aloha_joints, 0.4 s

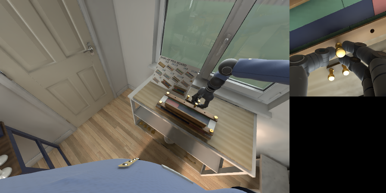R joints 101 51 -116 114 -67 -2 110, 688 -304 861, 4 5 -100, 76 65 6, 7, tips 0 -15 176, 15 17 178, -15 13 178. Torso joints 704. Base. Camera 131 9 1516, 63 15 -76, 23 -97 -1
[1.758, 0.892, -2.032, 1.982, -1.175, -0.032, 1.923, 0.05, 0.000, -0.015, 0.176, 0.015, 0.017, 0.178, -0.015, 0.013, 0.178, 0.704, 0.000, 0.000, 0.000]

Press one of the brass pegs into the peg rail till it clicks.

[1.753, 0.892, -2.033, 1.982, -1.171, -0.037, 1.922, 0.00, 0.000, 0.005, 0.167, 0.015, 0.000, 0.171, -0.015, -0.001, 0.171, 0.704, 0.000, 0.000, -0.001]
